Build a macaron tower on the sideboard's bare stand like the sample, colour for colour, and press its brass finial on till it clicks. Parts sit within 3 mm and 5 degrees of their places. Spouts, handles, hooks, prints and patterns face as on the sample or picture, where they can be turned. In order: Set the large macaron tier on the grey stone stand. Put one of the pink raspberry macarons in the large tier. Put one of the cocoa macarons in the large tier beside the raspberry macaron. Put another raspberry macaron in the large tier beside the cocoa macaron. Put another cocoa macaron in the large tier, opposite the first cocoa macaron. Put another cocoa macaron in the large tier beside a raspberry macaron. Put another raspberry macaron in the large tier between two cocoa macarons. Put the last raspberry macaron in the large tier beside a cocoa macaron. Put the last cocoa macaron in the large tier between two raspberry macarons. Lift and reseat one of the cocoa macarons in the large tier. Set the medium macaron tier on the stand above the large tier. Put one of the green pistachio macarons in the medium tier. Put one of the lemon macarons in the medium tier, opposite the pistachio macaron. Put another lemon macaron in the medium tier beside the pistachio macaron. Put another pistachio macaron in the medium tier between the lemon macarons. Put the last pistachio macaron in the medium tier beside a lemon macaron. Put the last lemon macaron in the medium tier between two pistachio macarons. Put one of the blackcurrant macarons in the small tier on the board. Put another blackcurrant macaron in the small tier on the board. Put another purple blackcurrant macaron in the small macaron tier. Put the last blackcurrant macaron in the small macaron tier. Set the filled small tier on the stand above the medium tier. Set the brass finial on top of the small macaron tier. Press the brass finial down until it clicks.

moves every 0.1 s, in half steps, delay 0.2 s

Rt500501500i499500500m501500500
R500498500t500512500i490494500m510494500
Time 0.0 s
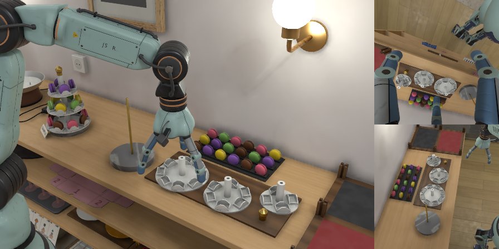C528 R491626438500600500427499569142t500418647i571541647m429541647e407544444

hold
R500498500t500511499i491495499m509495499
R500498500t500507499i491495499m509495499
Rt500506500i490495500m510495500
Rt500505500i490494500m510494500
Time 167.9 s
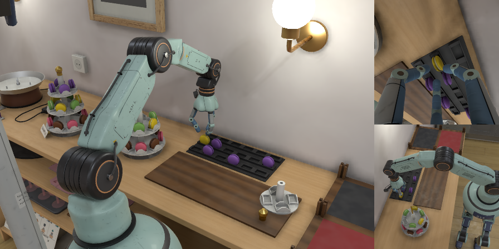C528 R514681575495600494599504490032t500476646i520512647m479512646e472583513

hold
R500508500t500497500i503502500m498501500
R500516500
R500524500
R500530500
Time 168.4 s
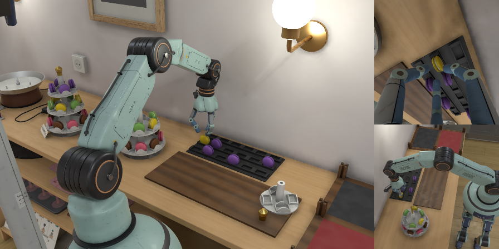C528 R514682575496600494599504490034t500475646i521512647m479513646e472584513

R500528500
R500520500
hold
R500502500
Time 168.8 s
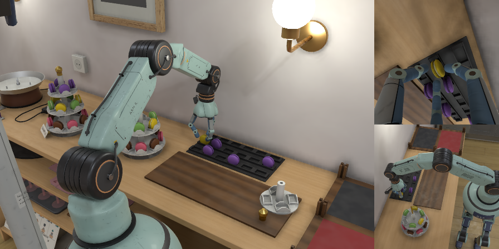C528 R514688575495600494599504490037t500473646i523513647m477513646e473586515

hold
hold
Rt500505500i495497500m504497500
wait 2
Rt500505500i495497500m504498500
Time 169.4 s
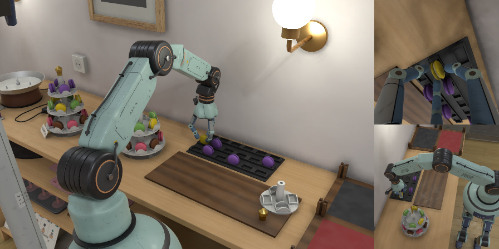C528 R514689575496600494599504490036t500474646i523513647m478513646e473586515

Rt500505500i495497500m504498500
Ri495497500m504498500
Rt500501500i498499499m502499500
Rt500503499i495497497m505498498
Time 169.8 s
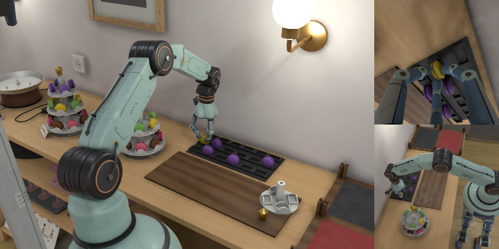C528 R514689575496600494599504490024t500480647i517510647m482510647e473586515

R500500500t500503498
R500488500
R498476501m504498498
R491466504502494499500
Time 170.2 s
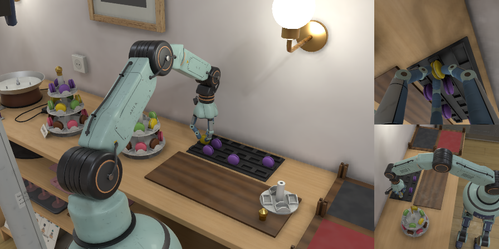C528 R514688575496600494599504490023t500481647i517510647m483510647e473586515

R477460508500488500500
R450454516498482501500
R428452526500476500500
R415448530500472500500
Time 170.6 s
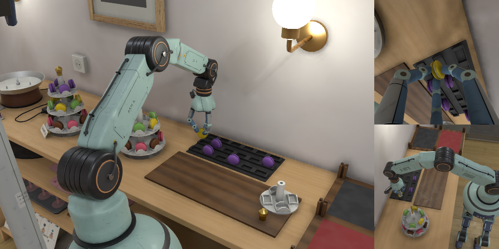C528 R511680576496600494600504496023t500481646i517510647m483509647e471583514

R410448530498472501500
R411450531498472501500
R414450532501474502500
R411448531501472502500
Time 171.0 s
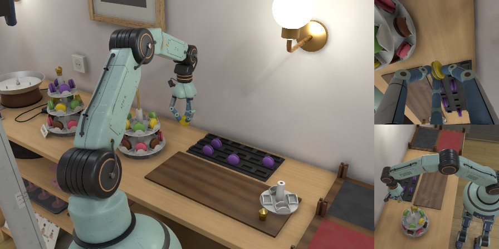C528 R492669583498600493599503517023t500481646i517510647m483509647e460577513

R410448530498472501500
R407456522498472501500
R405464512498472501500
R409478493500474500500
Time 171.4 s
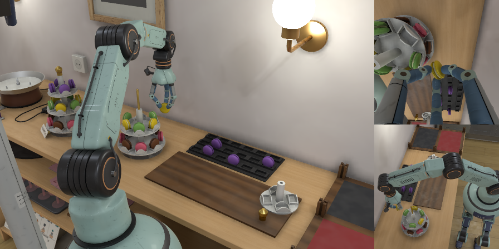C528 R470657589499600492592504539023t500481646i517509647m483509647e448574513

R418490480501478502500
R442498478499484503500
R467502484498490501500
R486502493
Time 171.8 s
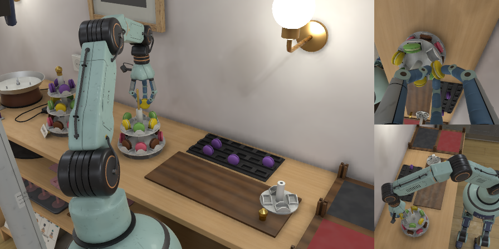C528 R454654587500600492585504553023t500481646i517509647m483509647e440570510

hold
R500500500
hold
R502502499
R500510500
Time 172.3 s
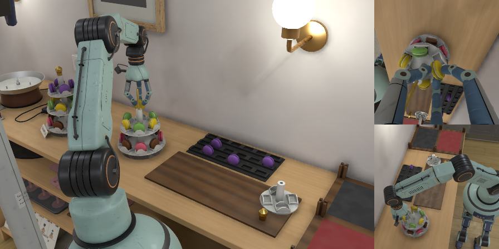C528 R451654585500600491583505556023t500481646i517509647m483509647e438568508

R500520500498498501500
R501530502
R501538502497500499500
R500534500
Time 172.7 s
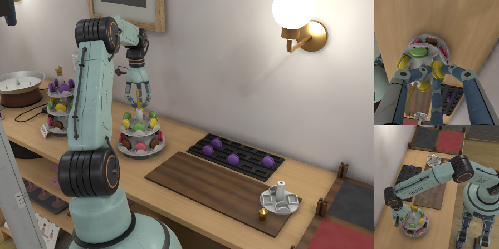C528 R451657585500600490582505556023t500481646i517509647m483509647e438569509

R500526500
R500514500
hold
hold
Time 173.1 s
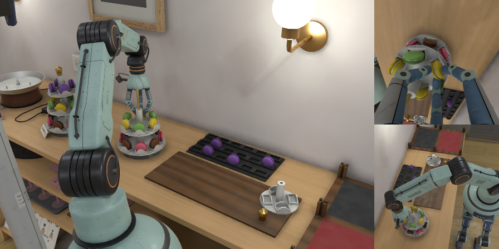C528 R451664586501599489583505556023t500481646i517509647m483509647e438571511

Rt500502499i497498498m503499498
Rt500501500i499499500m501500500
Rt500499500i501501500m499501500
Rt500497500i503502500m497502500
Rt500497500
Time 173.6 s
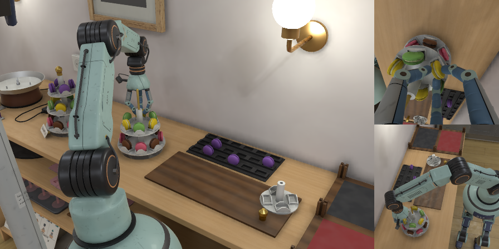C528 R451664586501599490583505556024t500480646i517510647m483510647e438571511

Rt500497500
R500496500t500499500i502501500
R500486500
R502476499
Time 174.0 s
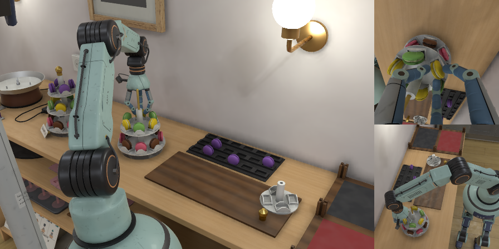C528 R451664586501599490583505556030t500477646i520511647m480511646e438571511

R505470498500502500500
R513470499500506500500
R537476499503514501500
R563486498503520501500
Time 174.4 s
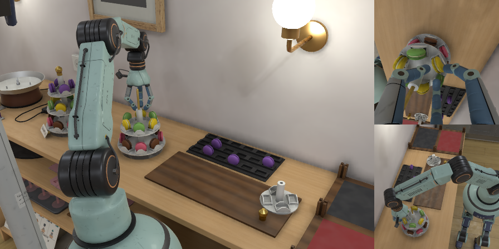C528 R452659585501599490583505555031t500477646i521512647m480511646e438570510

R587492494503526501500
R603500486504530498500
R604516477504530498500
R600530473504530498500
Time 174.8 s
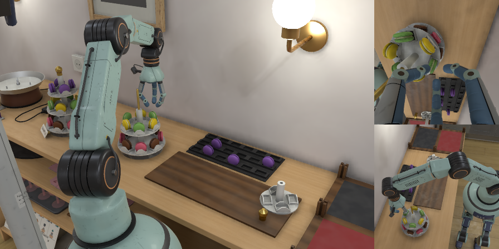C528 R467656585498600492591505540031t500477646i521512647m480511646e444569509

R596542470504528498500
R593548469504528498500
R592548470504530498500
R592548470503530497500
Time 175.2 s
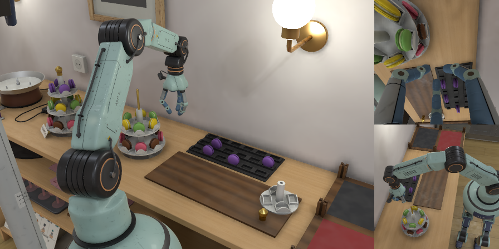C528 R489663579498600495598503519031t500477646i521512647m480511646e454570508

R595548468503530497500
R593546467503530497500
R585542470503528497500
R576538474503524497500
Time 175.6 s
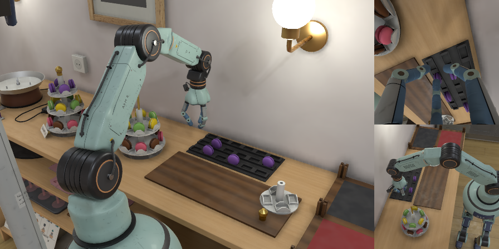C528 R509673572498600498600502497031t500477646i521512647m480511646e465573508

R557528481503518497500
R534516489501512497500
R515508495
hold
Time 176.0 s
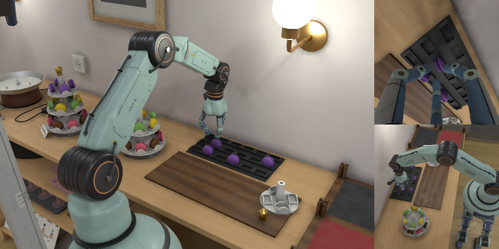C528 R524681567499600500598500480031t500477646i521512647m480511646e474578508

hold
hold
R498506501t500497500i502501500m497502500
R500514500
R500524500t500497500
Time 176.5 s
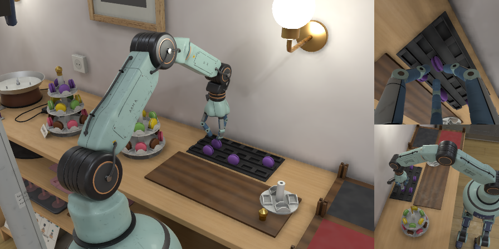C528 R525681567500600500598500479031t500477646i521512647m480511646e476579508

R500532500
R500528500
R500518500
hold
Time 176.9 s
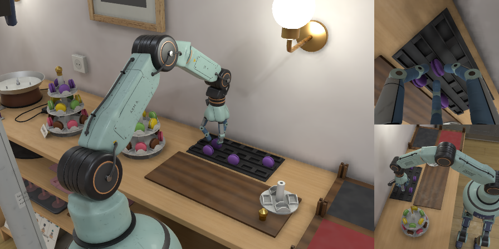C528 R525687567500600499598500479037t500473646i523513647m477513646e477581509

hold
hold
Rt500505500i495497500m504498500
hold
Rt500505500i495497500m504498500
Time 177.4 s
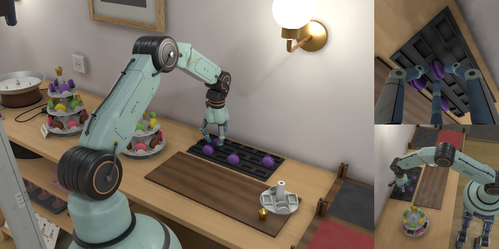C528 R525688567500600499598500479035t500474646i522513647m477513646e477582510

Rt500505500i495497500m504498500
Rt500505500i495497500m504498500
Rt500502500i497499500m504498500
Ri498499499m501500500
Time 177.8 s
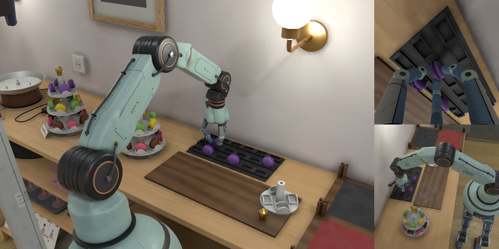C528 R525688567500600499598500479025t500480647i517510647m482511647e477582510

Rt500504498i494496497m504497498
R500496500
R500484500
R503474497500502500500m504499498
R507472492500506500500
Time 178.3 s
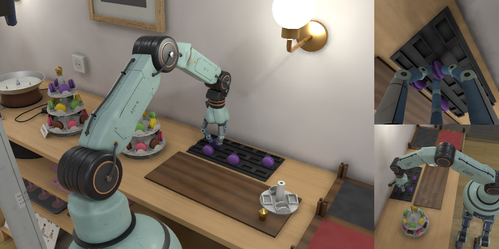C528 R525688567500600499598500479023t500481647i516510647m483510647e477581510

R523476479500510500500
R543482459500514500500
R558484443501518502500
R568482432499520503500
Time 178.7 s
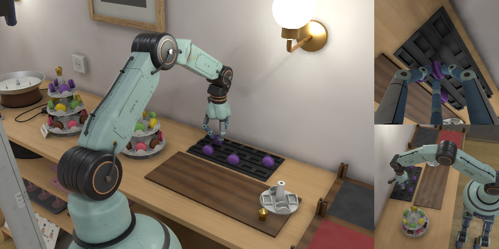C528 R527683565500600500597500475023t500481647i516510647m483510646e477579507

R572482426498522501500
R570486422498524501500
R567488419498524501500
R563490417500522500500
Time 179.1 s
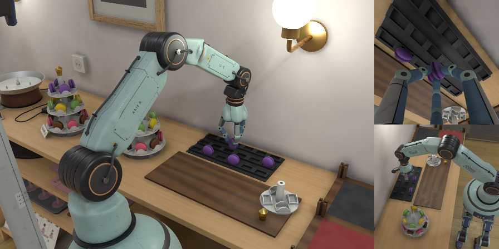C528 R541679551499600500592501461023t500481647i516510647m483510646e484576500

R563492415499522498500
R560494414497522499500
R560496414498524501500
R560494414498524501500
